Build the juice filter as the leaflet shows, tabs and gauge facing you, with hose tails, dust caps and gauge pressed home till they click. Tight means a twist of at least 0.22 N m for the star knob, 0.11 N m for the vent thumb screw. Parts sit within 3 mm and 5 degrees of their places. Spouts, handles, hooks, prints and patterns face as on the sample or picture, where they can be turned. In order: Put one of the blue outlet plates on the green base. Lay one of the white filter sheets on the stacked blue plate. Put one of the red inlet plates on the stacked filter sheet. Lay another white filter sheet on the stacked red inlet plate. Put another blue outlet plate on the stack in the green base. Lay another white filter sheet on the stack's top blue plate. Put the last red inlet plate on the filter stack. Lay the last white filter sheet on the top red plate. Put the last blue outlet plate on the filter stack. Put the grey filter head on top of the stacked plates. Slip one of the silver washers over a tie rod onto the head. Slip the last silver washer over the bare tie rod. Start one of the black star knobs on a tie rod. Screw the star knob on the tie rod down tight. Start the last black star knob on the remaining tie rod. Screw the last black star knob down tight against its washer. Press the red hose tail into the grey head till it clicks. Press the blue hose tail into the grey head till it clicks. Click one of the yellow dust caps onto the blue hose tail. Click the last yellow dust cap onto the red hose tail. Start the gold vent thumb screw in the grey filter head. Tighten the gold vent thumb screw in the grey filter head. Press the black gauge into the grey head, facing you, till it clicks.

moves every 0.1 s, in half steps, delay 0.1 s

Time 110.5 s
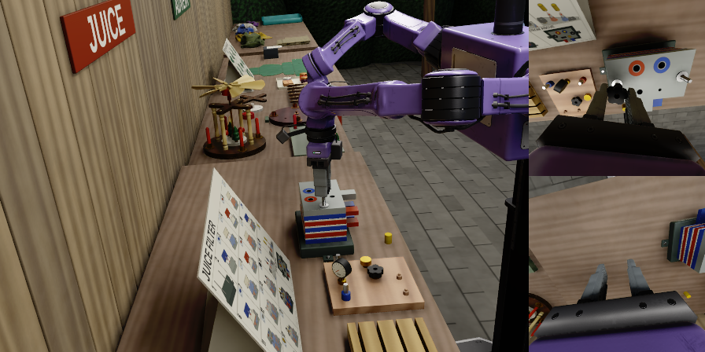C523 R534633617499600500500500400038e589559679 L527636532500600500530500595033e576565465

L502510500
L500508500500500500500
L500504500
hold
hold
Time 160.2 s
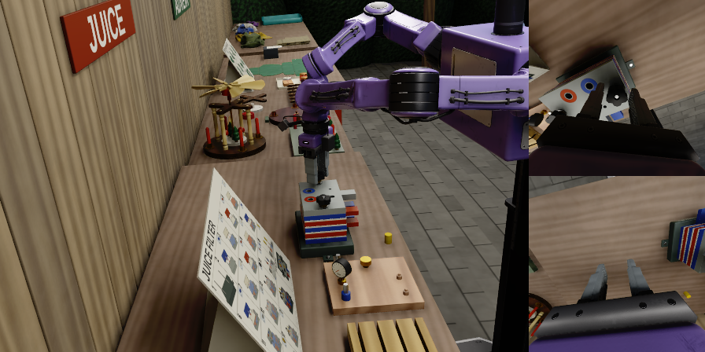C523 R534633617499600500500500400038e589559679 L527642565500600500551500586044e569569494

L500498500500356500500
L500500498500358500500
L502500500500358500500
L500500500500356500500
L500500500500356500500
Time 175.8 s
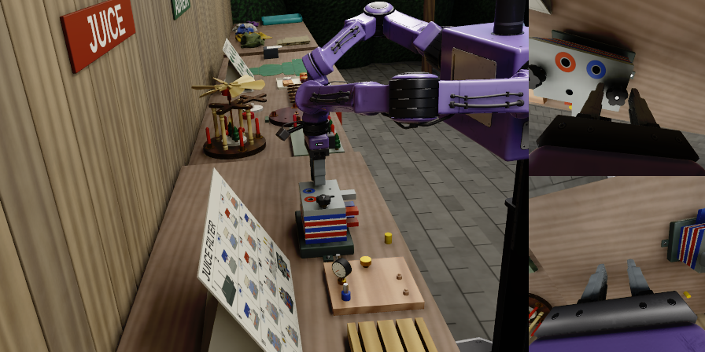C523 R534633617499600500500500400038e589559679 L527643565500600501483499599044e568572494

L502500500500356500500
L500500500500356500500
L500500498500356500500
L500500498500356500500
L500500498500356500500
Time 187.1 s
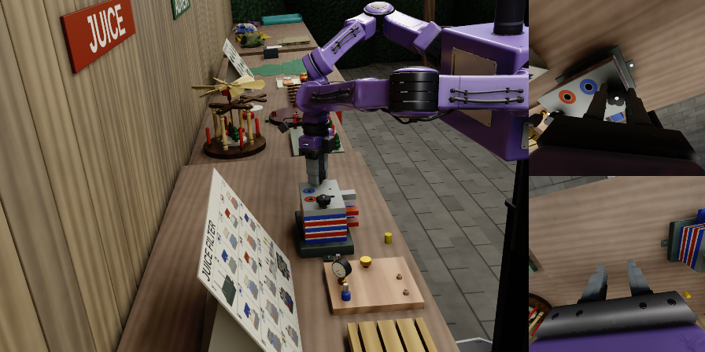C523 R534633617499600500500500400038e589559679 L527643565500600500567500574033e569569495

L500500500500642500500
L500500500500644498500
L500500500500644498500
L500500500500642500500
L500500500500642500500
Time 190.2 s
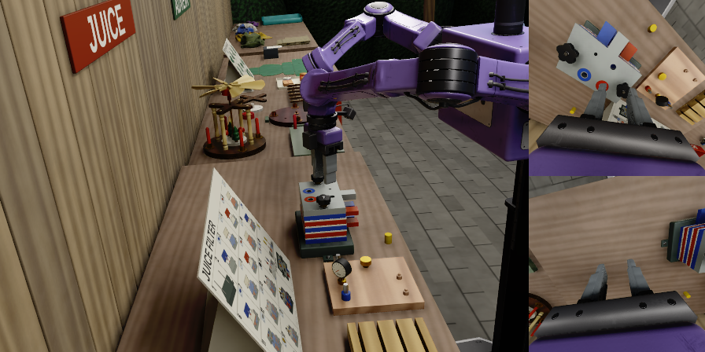C523 R534633617499600500500500400038e589559679 L529630535500600500546500411037e575556471

L509568376500468498495
L509592392500468498500
L508608406498470498500
L507614418498472500500
L507606432498478500497
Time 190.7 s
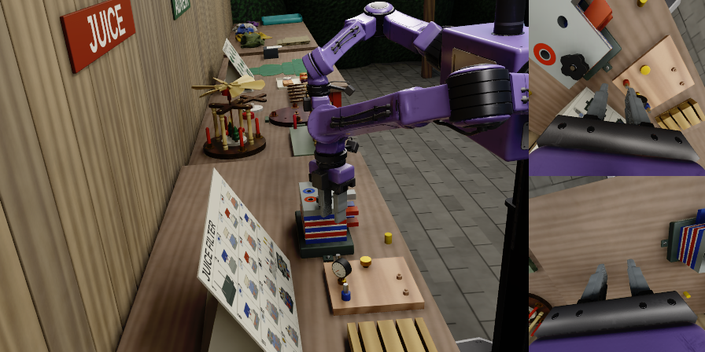C523 R534633617499600500500500400038e589559679 L530646512501600500564500423032e583561454

L506590452500484500500
L503566472500490500500
L501538488
hold
hold
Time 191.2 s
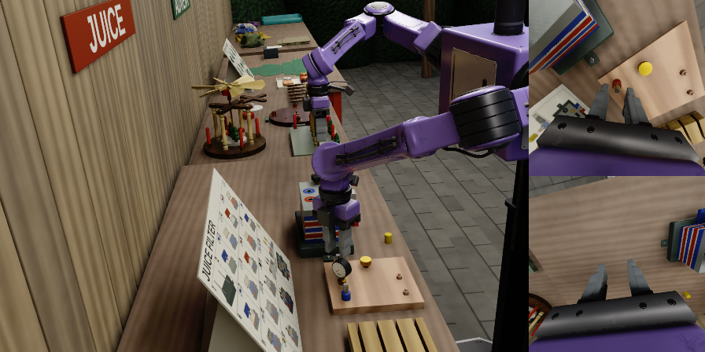C523 R534633617499600500500500400038e589559679 L531661504501600500571500430029e584569450

hold
hold
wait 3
L500510500500500502500
L500522498
L500532498
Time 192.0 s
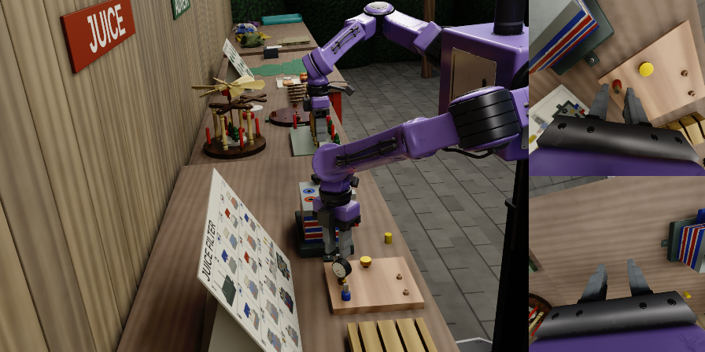C523 R534633617499600500500500400038e589559679 L531662504500600500572500430029e584570450

L500532498
L500522500
hold
hold
L500500500500500500470
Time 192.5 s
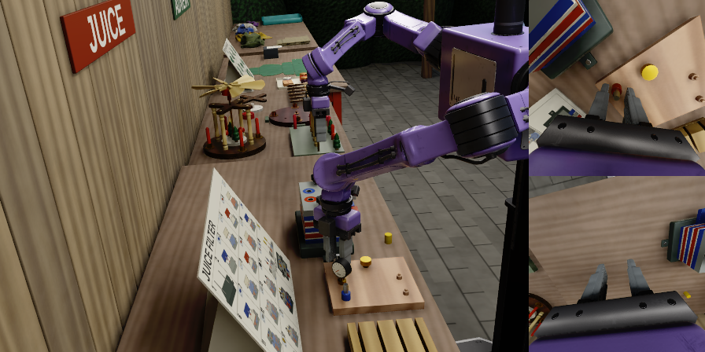C523 R534633617499600500500500400038e589559679 L531667504500600500572500430029e583572451

L500500500
hold
hold
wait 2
L500488500
L500474500
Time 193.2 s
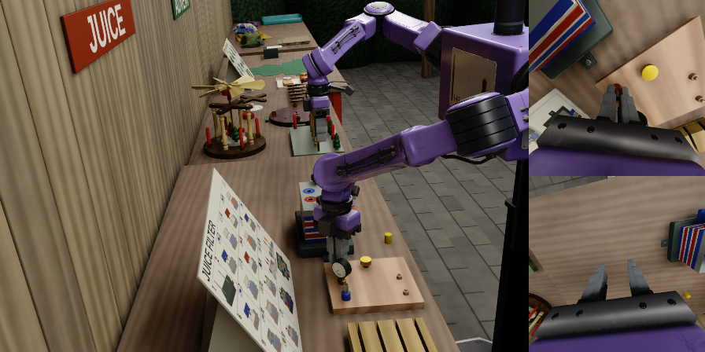C523 R534633617499600500500500400038e589559679 L531667504500600500572500430010e583573451

L498456502500502500500
L494440504500504500500
L477420513500512500500
L461404524500520500500
L445390534500528500500
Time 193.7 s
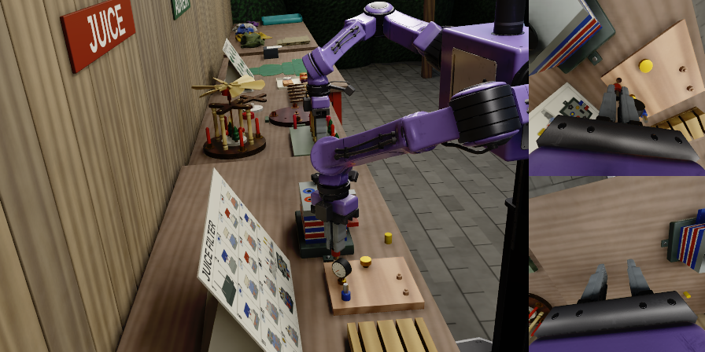C523 R534633617499600500500500400038e589559679 L529656505500600500569500427010e584568451

L438384541500532500500
L436392557500536500500
L441410578500538500500
L456442604500538500500
L473470625500536500500
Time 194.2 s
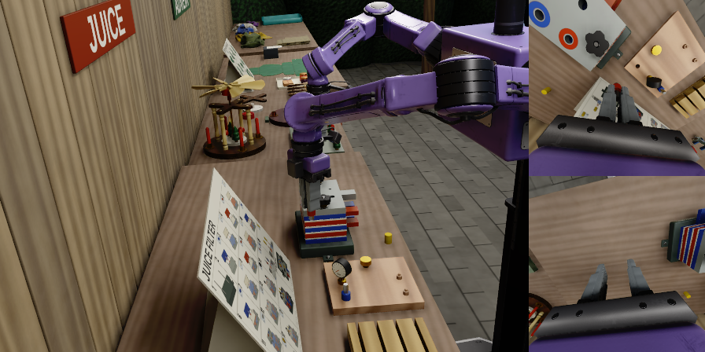C523 R534633617499600500500500400038e589559679 L517635516500600500550500413010e579559461

L503488630500534500500
L523498621500532502500
L534508594502524502500
L529518565502518500500
L519524535
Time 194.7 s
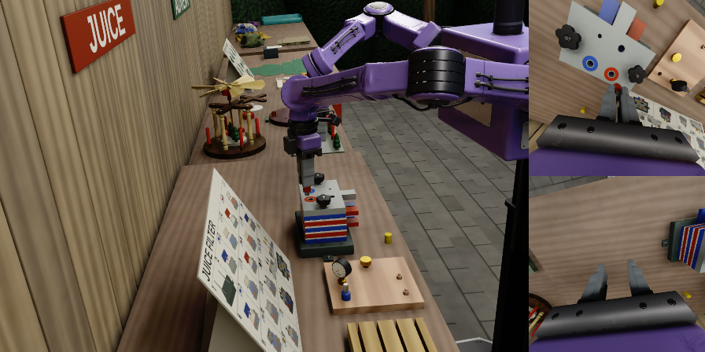C523 R534633618499600500500500400038e589559679 L518633540500600500530500404010e573558478

L507524516
L502516504
hold
hold
hold
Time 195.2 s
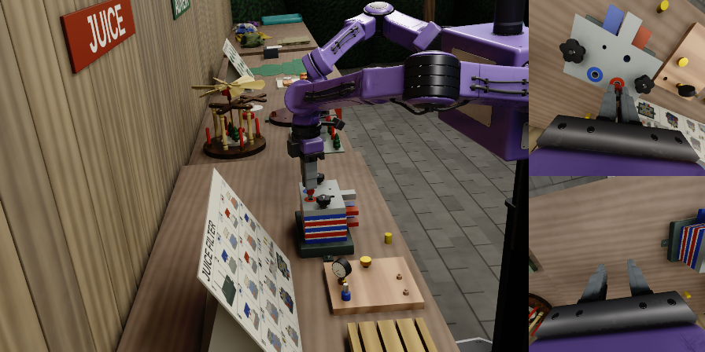C523 R534633617499600500500500400038e589559679 L520637543500600500527500404010e572560480

hold
hold
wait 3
L500504500500500502500
L498506500498500504500
L498510500
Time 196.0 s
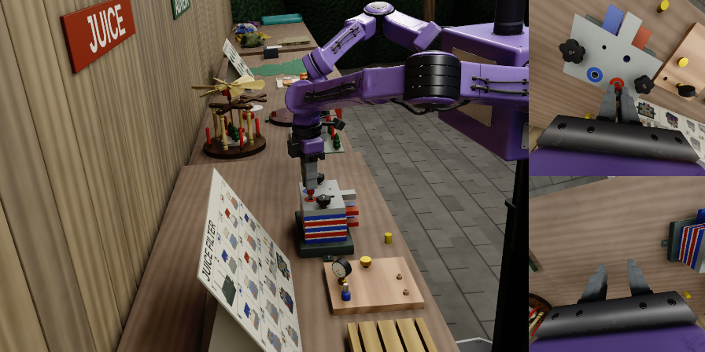C523 R534633617499600500500500400038e589559679 L520637543500600500527500404010e572560480

L498510500
L500508500
hold
hold
hold
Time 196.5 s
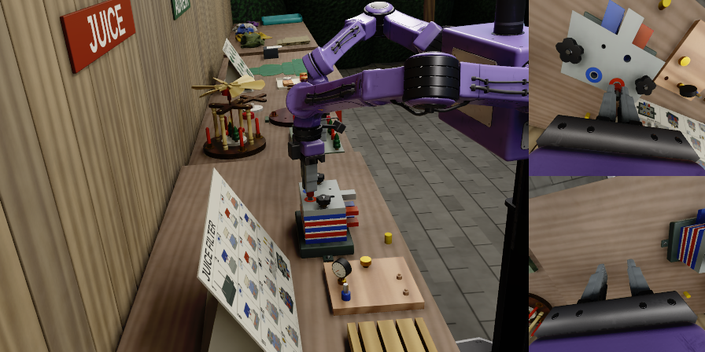C523 R534633617499600500500500400038e589559679 L520638543498600499527500404010e571561480

hold
hold
L500506500
L500514500
L500522500
L500524500
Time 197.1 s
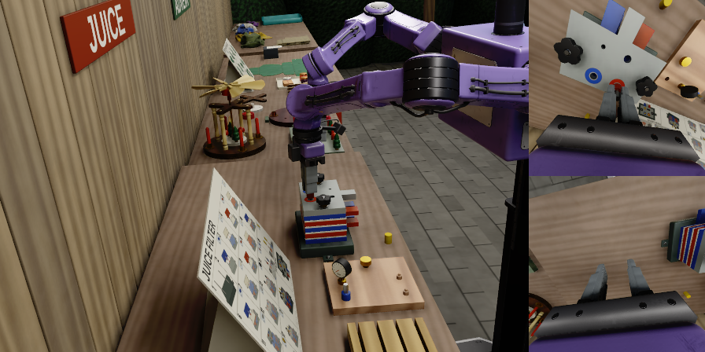C523 R534633617499600500500500400038e589559679 L520639543499600499527500404010e571561480

L500524500
L500528500
hold
L500528498
hold
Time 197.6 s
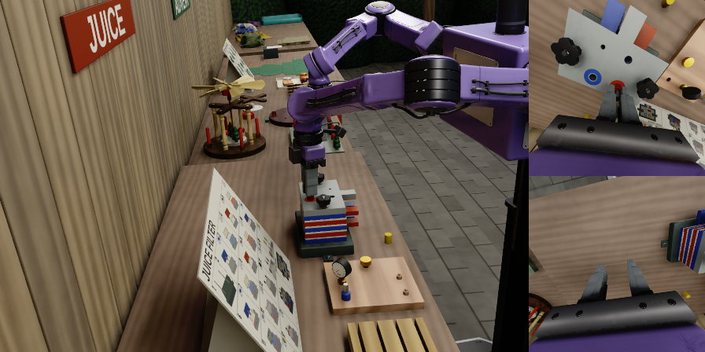C523 R535632617499600500500500400038e589559679 L520641543498600500527500404010e571562481

hold
L500520500
L500512500
L500504500
L500498500
L500496500
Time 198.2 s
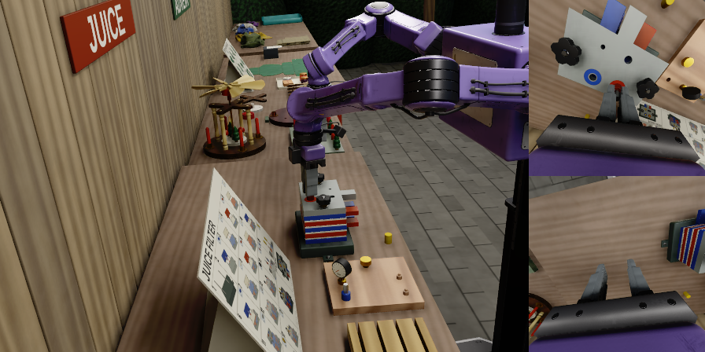C523 R534633617499600500500500400038e589559679 L520641543498600499527500404010e571562481

hold
hold
L500496500500502500513
hold
hold
L500500500500500500500
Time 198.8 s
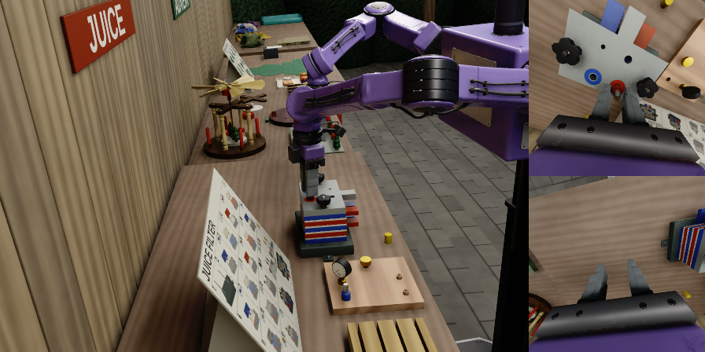C523 R534633617499600500500500400038e589559679 L520640543498600499526500404023e571562480

L500496500
L500480500
L500460498
L502448488500498500500
L507450470500494500500
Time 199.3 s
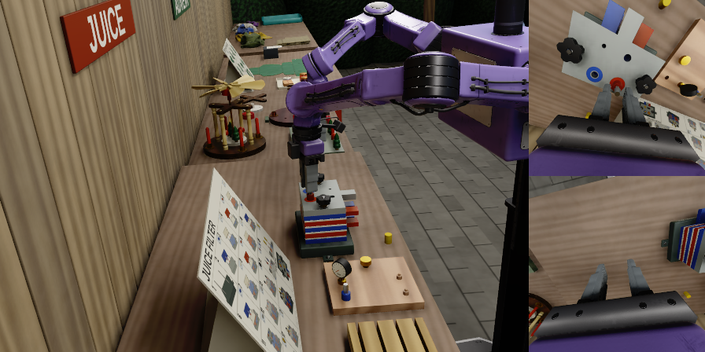C523 R534633617499600500500500400038e589559679 L519638543498600500526500403023e571560480

L513466436500486500500
L518484403500480500503
L521498375500474498500
L524506363500472498500
L526518361500472498500
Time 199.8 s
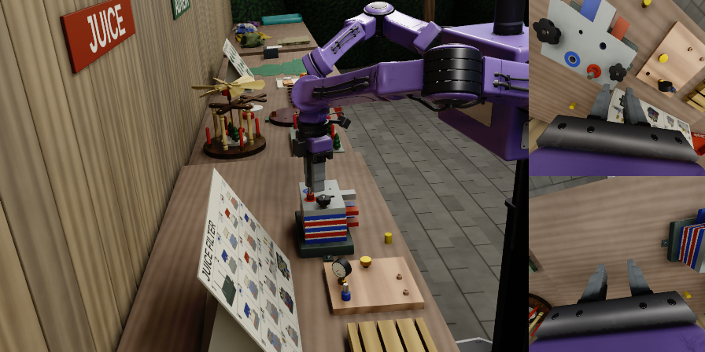C523 R534633617499600499500499400038e589559679 L522631527498600499537500407026e576556468

L526532363500470498500
L526550367500470498500
L523564373500470498503
L523576377500470500500
L523584383500472500500
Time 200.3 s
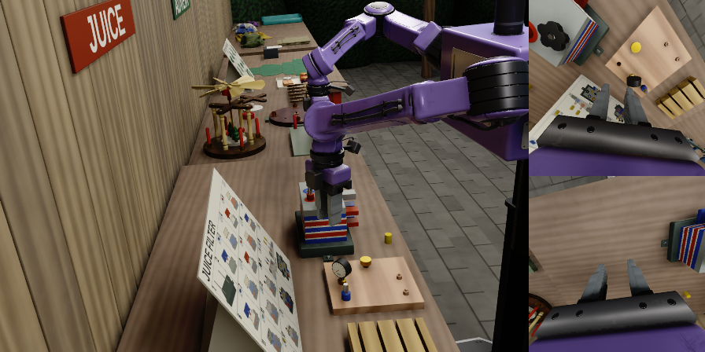C523 R534633617499600499500499400038e589559679 L527640499499600500556500417029e587558449

L521584387500472500500
L518582397500474498500
L515576419500480498500
L510568444498486500500
L505546472
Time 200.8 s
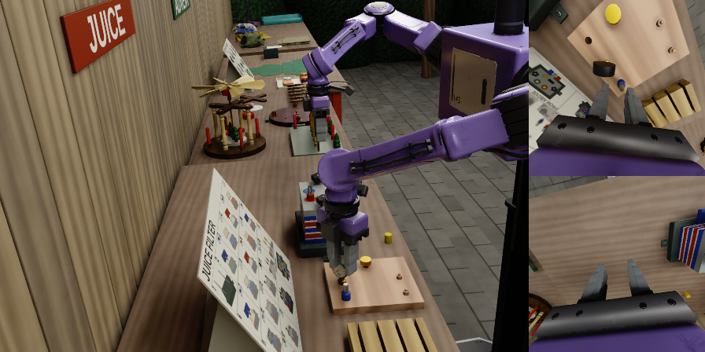C523 R534633617499600500500500400038e589559679 L531656479500600500570500428029e596566439

hold
L500506498500498500500
hold
hold
hold
hold
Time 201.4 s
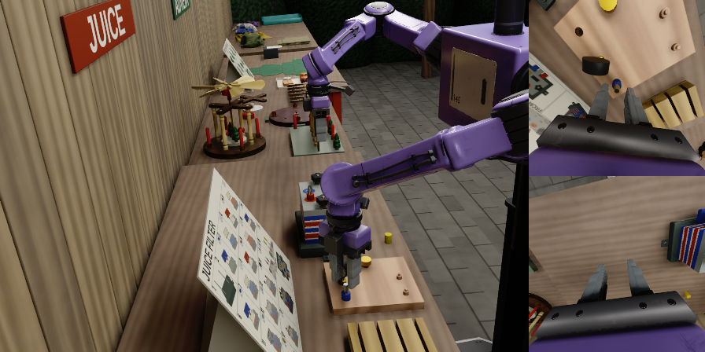C523 R534633617499600500500500400038e589559679 L531661476500600500571500430029e596568438

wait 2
L500512500
L500524500
L500534498
L500534500
L500524500
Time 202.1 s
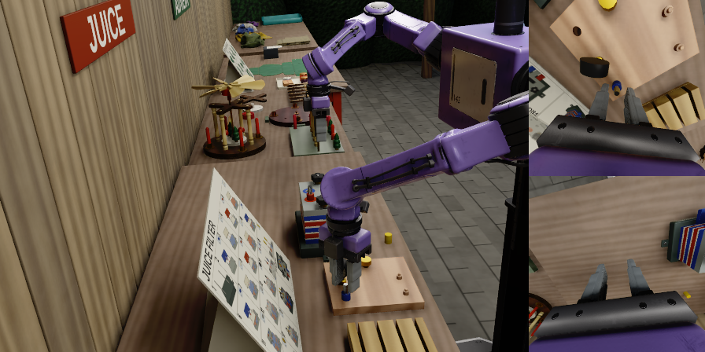C523 R534633617499600500500500400038e589559679 L531664476500600500572500430029e595570439

hold
L500504500
L500500500500502500470
L500500500
hold
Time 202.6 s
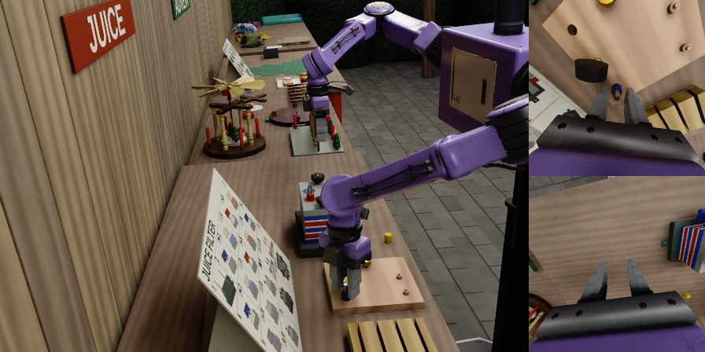C523 R534633617499600500500500400038e589559679 L531667476500600500571500430029e595571439

hold
hold
hold
hold
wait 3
L500488500
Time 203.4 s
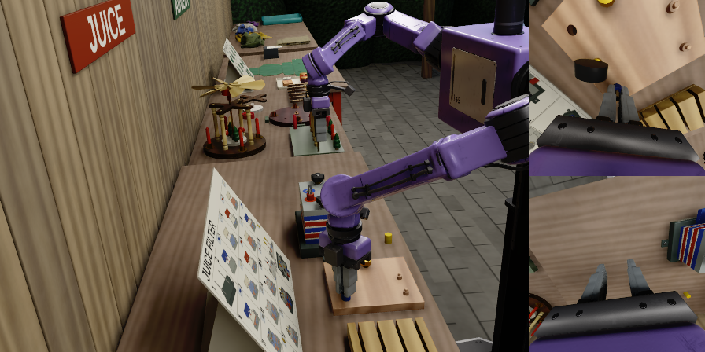C523 R534633617499600500500500400038e589559679 L531667476500600500571500429010e595571439

L500474500
L500458502
L498444506
L487426521
L474410539e489470514
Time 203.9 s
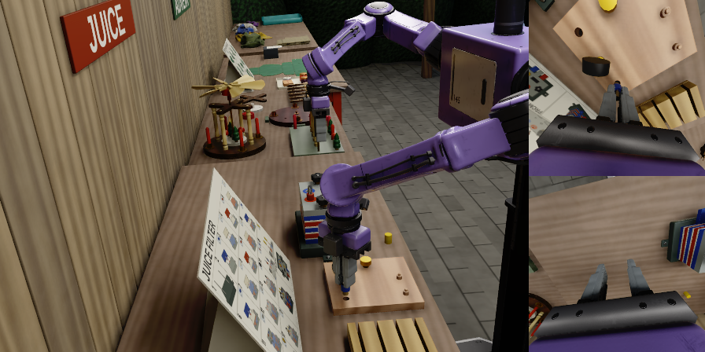C523 R534633617499600500500500400038e589559679 L531660477500600500571500429010e596568439

L462398556e477464527
L457390564
L455388570
L457388574
L460398584
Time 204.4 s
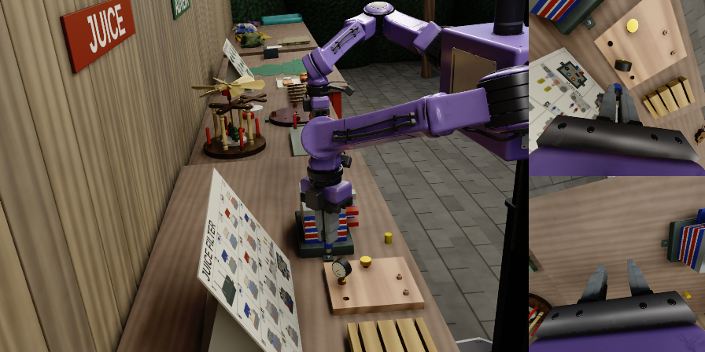C523 R534633617499600500500500400038e589559679 L523639488500600500571500430010e592561444

L466410597
L473430615
L481450627
L488470636
L496484638
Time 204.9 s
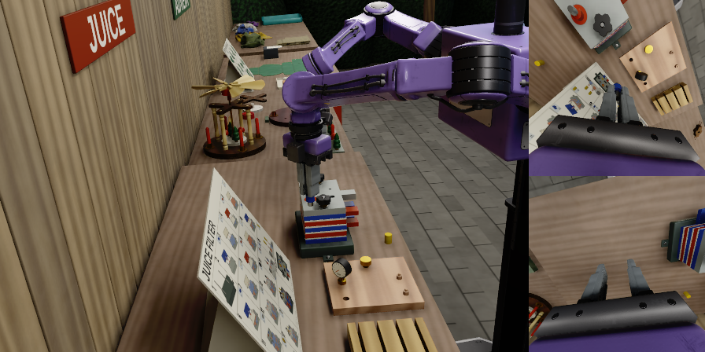C523 R534633617499600500500500400038e589559679 L517623510500600499571499430010e583553457

L500494640
L502500640
L504506640
L506516636
L511538621
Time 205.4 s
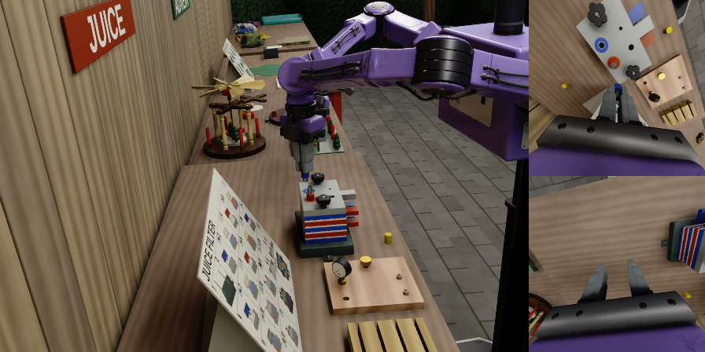C523 R534633617499600500500500400038e589559679 L517622538500600499571499430010e574553476

L516560597
L515568565
L510562536
L505548516
L502534506
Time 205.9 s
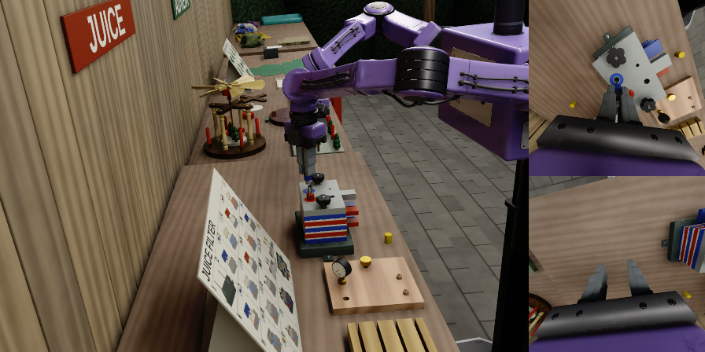C523 R534633617499600500500500400038e589559679 L520633555500600500571500429010e570560490

hold
hold
hold
hold
hold
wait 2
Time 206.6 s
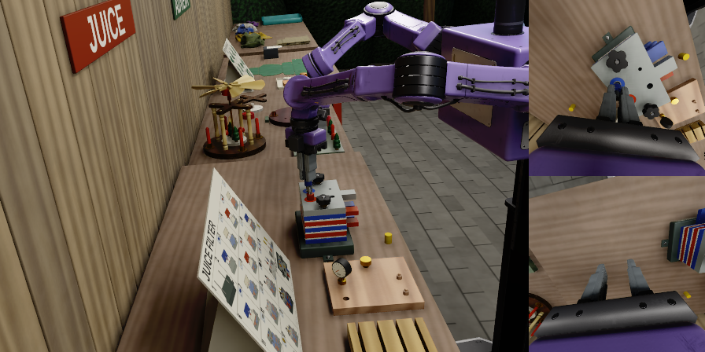C523 R534633617499600500500500400038e589559679 L520637555500600500571500429010e570562491

L500504498
L500506496500498502500
L500510496
L500510498
L502508500
hold
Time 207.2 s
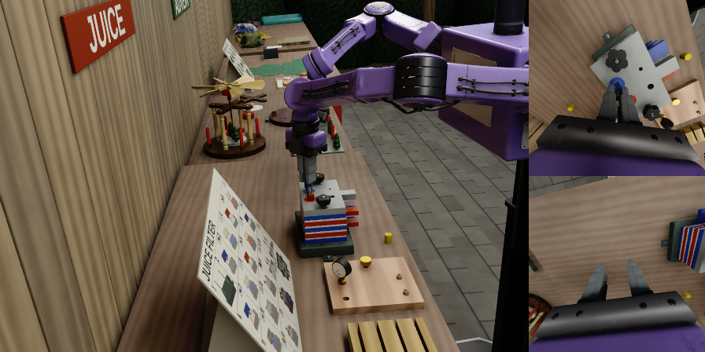C523 R534633617499600500500500400038e589559679 L520638555499600500571501430010e570563490

hold
hold
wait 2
L500506500
L500514500
L500522500
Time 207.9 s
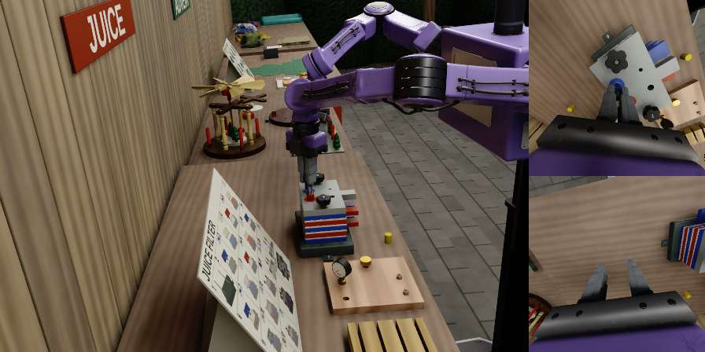C523 R534633617499600500500500400038e589559679 L520639555499600500571500430010e570563490

L500524500
L500524498
L500528498
L500530498
hold
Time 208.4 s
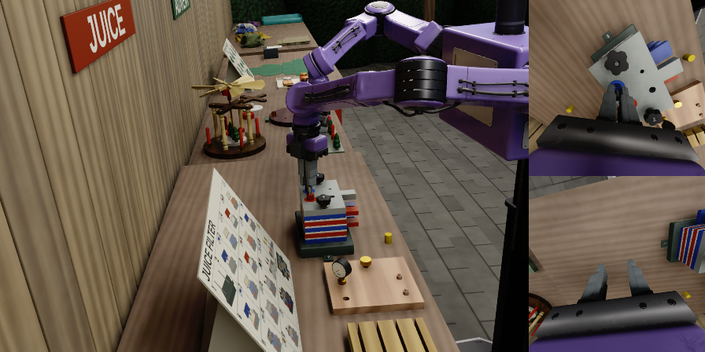C523 R535633617499600500500500400038e589559679 L520641555498600500572501430010e569564490

hold
hold
hold
L500520498
L500512498
L500504498
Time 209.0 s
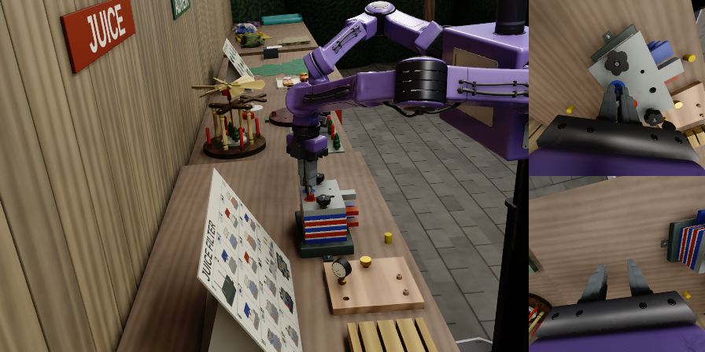C523 R535633617499600500500500400038e589559679 L520641555498600500572501430010e569565490

L500498498
L500496498
hold
hold
L500496498498500500513
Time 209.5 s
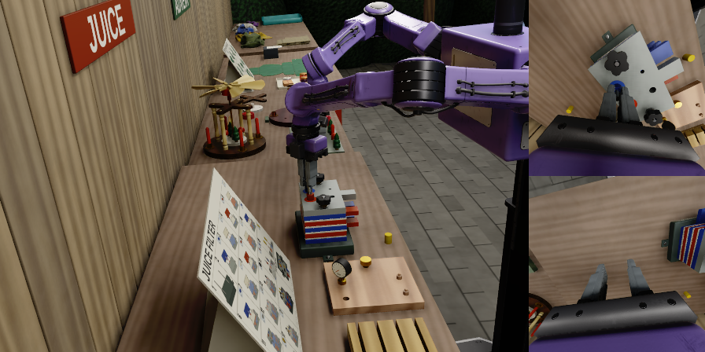C523 R534633617499600500500500400038e589559679 L520641555499600500572501430010e569564490

hold
hold
hold
L500496500
L500480500
L500460498
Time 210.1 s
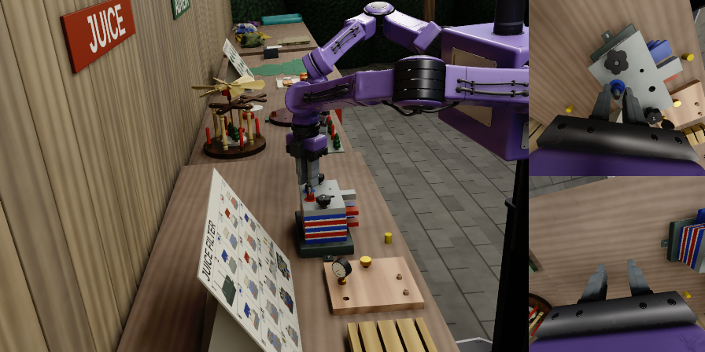C523 R534633617499600500500500400038e589559679 L520640555499600499572500430023e569564490

L500450490
L501452474
L498468442
L494484410500500500503
L493496384
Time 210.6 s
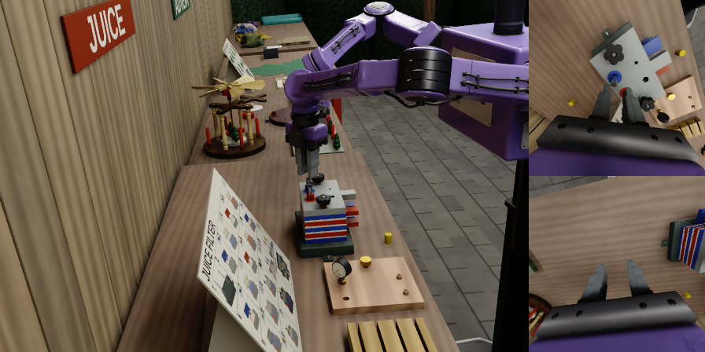C523 R534633617499600499500500400038e589559679 L520632551499600499572500430023e571559487

L492500368
L492502364
L492502362
L492504362500500498500
L492504362
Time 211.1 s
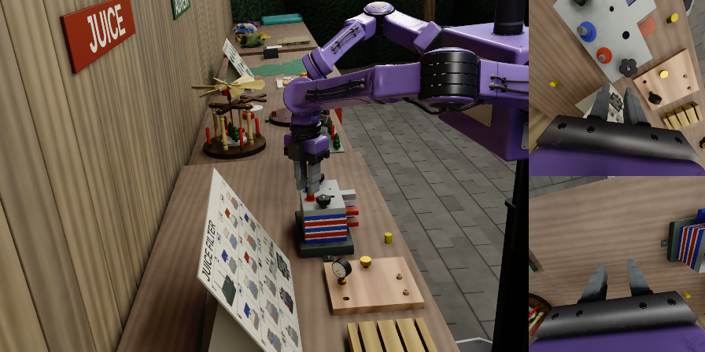C523 R534633617499600500500500400038e589559679 L518632525498600499571501430026e576557468

L492504362500500498503
L492502362
L494502366
L493502374
L494502394
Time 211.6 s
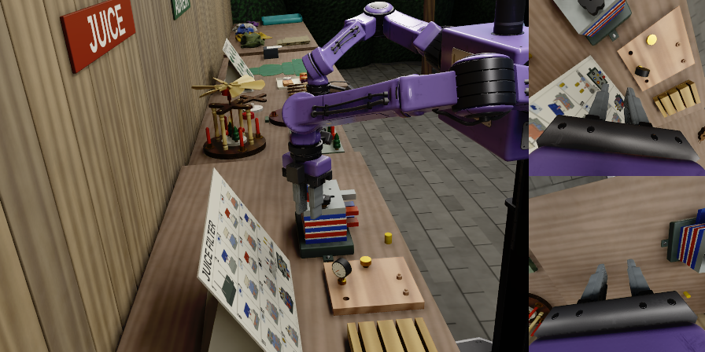C523 R534633617499600500500500400038e589559679 L516632497499600500571501430029e585557453

L496502416
L496502448
hold
hold
hold
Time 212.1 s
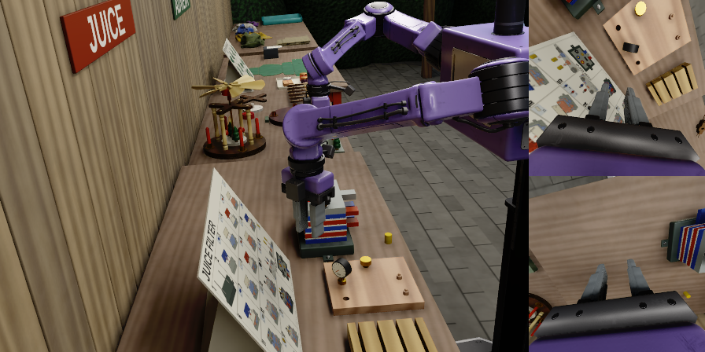C523 R534633617499600500500500400038e589559679 L515633481499600500571500430029e589558447

hold
hold
B504500504
B517500515
L498500500 B532501530
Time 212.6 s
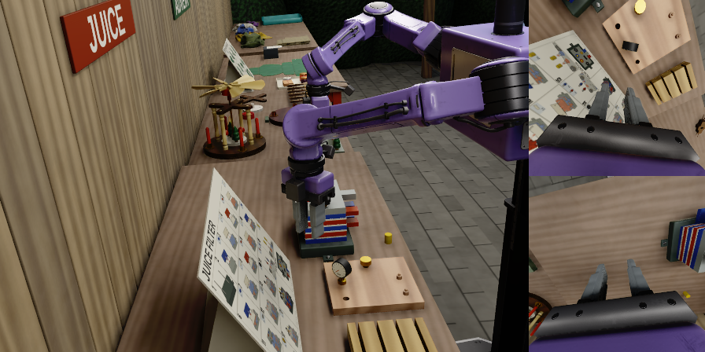C523 R533633616499600499501499400038e588559679 L515632480499600499572500431029e589558447

R488504495 L492506496 B543502541
L489510491 B545502542
R493502493 B538501533
B523500519
R515494509 L513490508
